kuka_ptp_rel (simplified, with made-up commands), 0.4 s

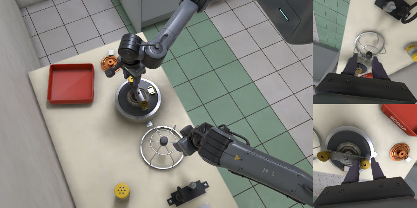R joints 11 5 -35 87 70 -101 121, 434 -147 105, 0 0 -100, 39 -92 0, 35. L joints 53 55 -84 114 -55 -20 62, 382 168 167, 10 -33 -94, 96 28 0, 43. Torso joints 771. Base. Camera 642 432 1219, -20 -37 -91, -91 41 4

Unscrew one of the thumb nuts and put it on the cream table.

R: GRIP(0.5)
